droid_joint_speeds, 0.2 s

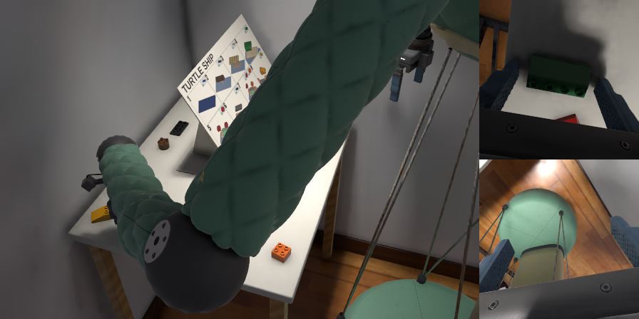R joints -30 15 -10 133 8 -101 18, 320 -224 852, 0 0 -100, -1 -100 0, 110. L joints 5 50 -32 91 46 -71 50, 575 493 718, 0 0 -100, 46 -89 0, 85. Torso joints 928. Base. Camera -154 839 1548, 56 -52 -65, -71 -70 -5

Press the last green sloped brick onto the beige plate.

[0.00, 0.00, 0.00, 0.00, 0.00, 0.00, 0.00, 0.00, 0.01, -0.01, 0.00, -0.01, 0.00, -0.02, 0.00, 0.23, 0.000, 0.000, 0.000, 0.00]
